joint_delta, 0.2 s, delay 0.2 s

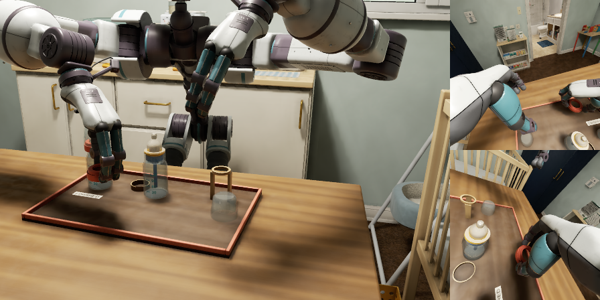R joints 143 39 -106 101 -94 48 -154, 808 -29 108, 1 0 -100, 75 66 0, 48, tips 22 22 153, 30 89 154, 6 92 154. L joints 130 53 -71 100 83 -71 52, 823 177 265, -3 -37 -93, -100 6 1, 88, tips 22 -4 154, 30 -112 154, 6 -112 154. Torso joints 268. Camera 1589 299 436, -94 -10 -33, -11 99 2

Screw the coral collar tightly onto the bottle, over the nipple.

R578468514578436606768486t501519497i500490498m500492498 L416451577368746492137501t500500500i500500500m500500500 T503
